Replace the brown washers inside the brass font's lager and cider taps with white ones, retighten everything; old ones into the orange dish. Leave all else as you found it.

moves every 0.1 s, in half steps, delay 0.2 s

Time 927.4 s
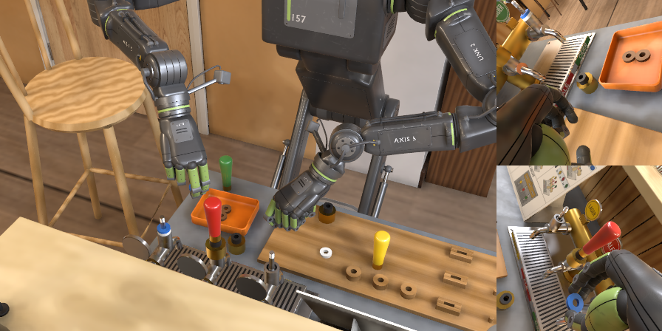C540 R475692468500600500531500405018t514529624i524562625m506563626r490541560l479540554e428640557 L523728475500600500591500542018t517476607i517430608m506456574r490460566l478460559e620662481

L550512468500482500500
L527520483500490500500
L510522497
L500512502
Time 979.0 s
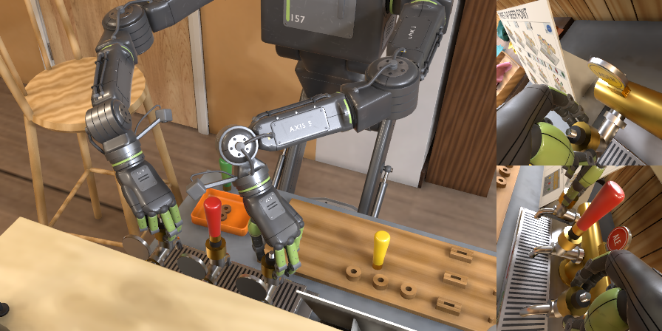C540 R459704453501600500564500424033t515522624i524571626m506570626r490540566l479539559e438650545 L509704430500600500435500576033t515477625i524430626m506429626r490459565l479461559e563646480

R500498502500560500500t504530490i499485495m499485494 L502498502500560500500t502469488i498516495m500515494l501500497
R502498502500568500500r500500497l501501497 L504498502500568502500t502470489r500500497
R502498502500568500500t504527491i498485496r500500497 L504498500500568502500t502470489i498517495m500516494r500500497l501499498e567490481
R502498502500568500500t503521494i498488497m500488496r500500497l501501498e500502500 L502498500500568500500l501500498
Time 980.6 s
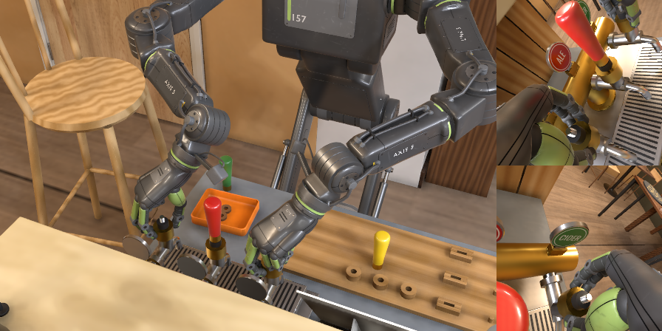C540 R460704453500600500405500468029t513524624i524568625m507569625r490541557l478542551e452647532 L509704430500600500595500533029t516475624i525432625m505431625r490458557l478459551e598645473

Rt505524493i498488497m499489496 Lt501476493i498512497m500511496
Rt501508499i499496499m500496499 Lt500492498i499504499m500504499
Rt499499500i500501500m500501500r500499500 Lt499501500i500499500m500499500
Rt499497500i500503500m500503500 L500498502t500503500i500497500m500497500
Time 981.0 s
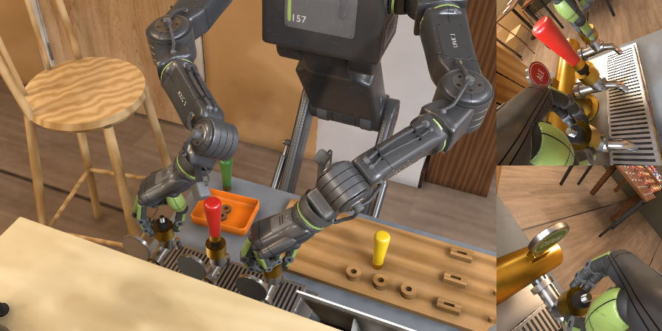C540 R460704453499600500400499500030t513524624i524569625m506569625r490543556l478542551e462648527 L510704430499600501600501500029t517475624i525432625m505431625r489457556l478459551e592649474

R500498502t500495500i500504500m500505500 Lt500504500i500495500m500495500
Rt501495500i500505500m500505500r500500503l500499501 Lt499504500i500495500m500494500r500502504l501502502
Rt502498500i500502500m500502500r500499504l500498505 Lm501498500r500501503l501502506
Rr500499507l500499504 Lt499501500i499499500r500500505l500500504
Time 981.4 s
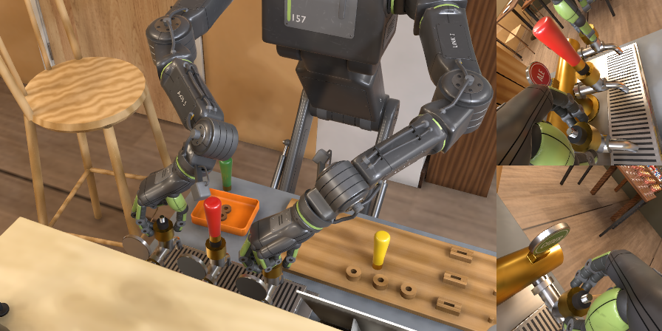C540 R460704453500600500400500500035t513521624i524571626m506572625r490542556l478542551e462648527 L509704430499600501600501500035t517479625i525429625m505429625r489457556l478459551e592649474

Rl500499503 Lt499499500r500501505l500500503
Rt501501500r500499505l500500502 Lr500501505l500500502
R498498506r500500502 Lr500501503
Rr500500502l501500502 Lr500500502l500500502
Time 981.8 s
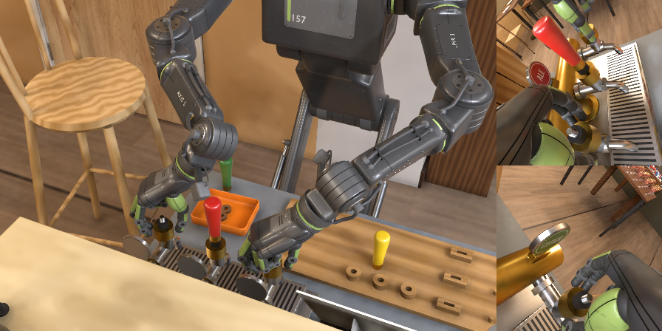C540 R460704453500600500400500499041t514519624i524574626m506575626r490541563l478540556e462648527 L509704430499600501600501500041t516482625i524425625m506426625r490459562l478460556e592649474

R500498504 L500496504
Rl500500502
Ll501500501
R500498504500484500500l500500501e486490505 L500498502500482500500
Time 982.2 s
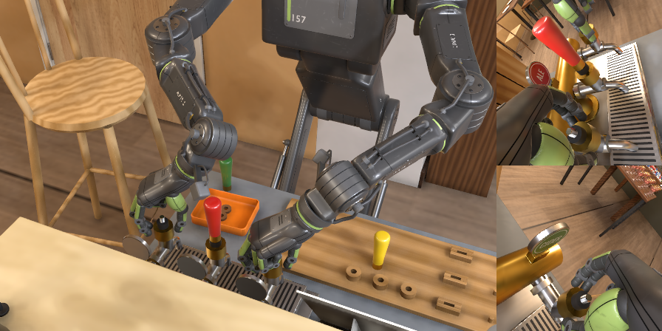C540 R459704453500600500400500499040t515519624i524574626m506575626r490541566l479540558e462648527 L509704430500600501600500500040t515481625i524426625m506426625r490460565l478460558e592649474

R500498502500454500500 L500498502500454498500
R498496504500434500500 L500496504498434498500l500501501
R498498506500430498500 L500496506498430500500e520462495
R498498504500432498500 L498498506500432502500e510476499
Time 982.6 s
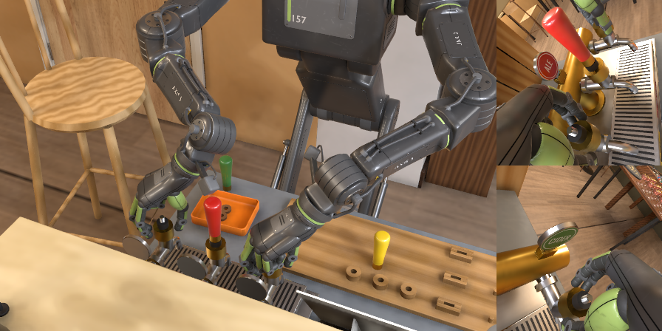C540 R460704453499600500403500477040t515519624i524574626m506575626r490541566l478540559e457646529 L510704429501600501597499523040t515481625i524426625m506426625r490460566l479460559e595648473

R500498502500432500500 L498498504502430500500e498506502
R500498502500426500500 L500500502502424500500
R500498502500420498500 L500498500500418500500
R500498504500418498500 L500496502498416500500
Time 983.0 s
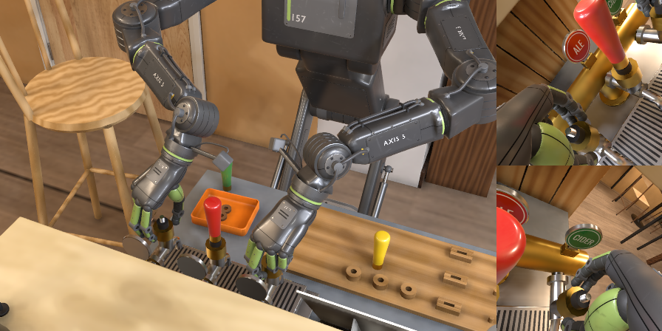C540 R459704453499600501428500430040t515519624i524574626m506575626r490541566l478540559e444645538 L509704430500600501572499569040t515481625i524426625m506426625r490460566l478461560e599644473

R500498504498418500500e468490534 L498496502498416500500
R500498502498420498500 L500496502500418500500
R500496502500424498500 L502496502500422498500
R500498502500428500500 L502498500500426498500e427500514
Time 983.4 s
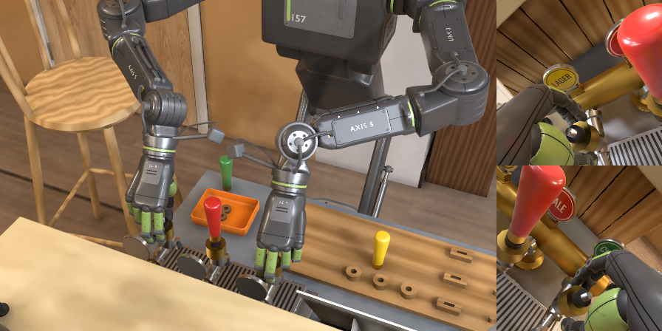C540 R459704454499600500482500402040t515519624i524574626m506575626r490541566l478540559e435644547 L509704430499600500518500598040t515481625i524426625m506426625r490460566l478461560e590645473

R502498500498428500500 L502500500500428500500
R502498500500428500500 L502498502500430500500
R502498504500426500500 L502500504502428500500
R504496504498442500500t500505500i500494500m500495500 L502496502500444500500t500494500i500505500m500505500
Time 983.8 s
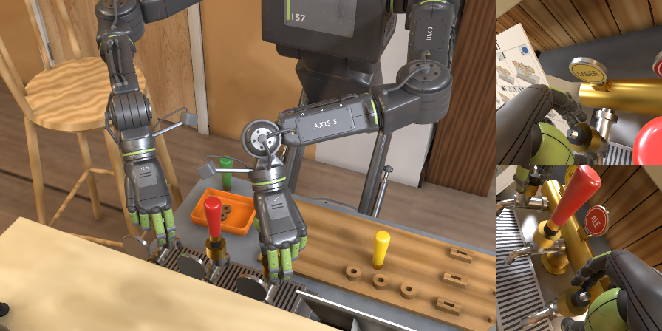C540 R459704453500600500536500407040t515519624i524574626m506575626r490541566l478540559e434646550 L509704430500600499463500593040t515481625i524426625m506426625r490460566l478461560e576645475

R504498502498470500500 L502496502500474498500
Ri500499500m500495500 Lt500495500i500505500m500505500
Rt500504500m500500499 L504498502500500500500t500495499i500502500m500502500
R502498504502516502500t501510498i499492498m500495498r500500499 L504498502500516500500t501483495i499507498m500507497r500500498l501499498
